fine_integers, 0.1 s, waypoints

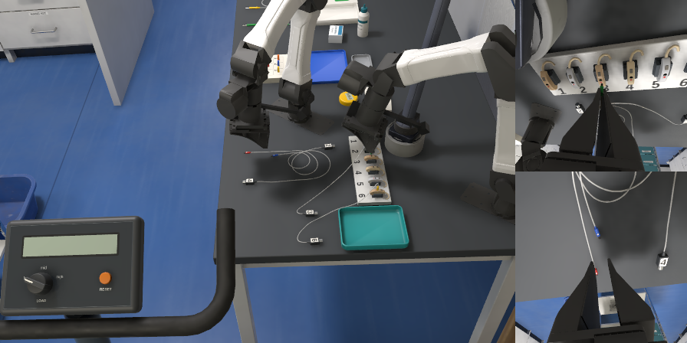R 245 -274 53, 8 -9 -99, 75 66 0, 18. L 117 -32 59, 7 -27 -96, 96 28 -1, 4. Camera 1022 443 1034, -50 -49 -72, -63 77 -8
24533,-27419,5261,12475,27586,-736,1777,11658,-3180,5885,17380,23345,-2645,354

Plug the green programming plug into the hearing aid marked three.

24580,-27342,5284,12448,27599,-699,1777,11444,-3153,5571,17504,23461,-2718,0
